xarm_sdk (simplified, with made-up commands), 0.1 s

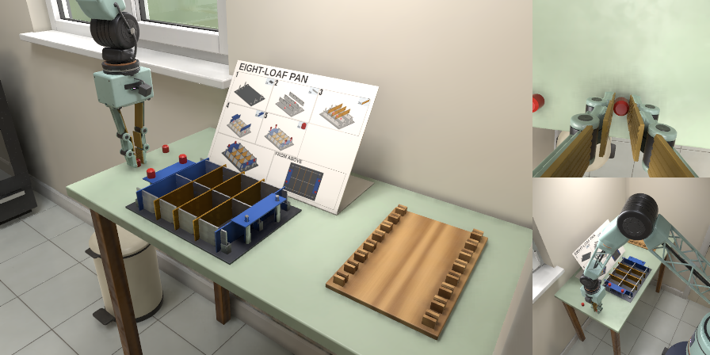R 727 169 28, 0 0 -100, -100 0 0, 18. Base. Camera 106 -791 542, 69 55 -47, 62 -78 -1
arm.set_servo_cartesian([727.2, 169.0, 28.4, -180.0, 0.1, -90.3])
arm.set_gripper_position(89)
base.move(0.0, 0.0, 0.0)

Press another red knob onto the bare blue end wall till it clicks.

arm.set_servo_cartesian([727.2, 169.0, 28.4, -179.9, 0.1, -90.3])
arm.set_gripper_position(2)
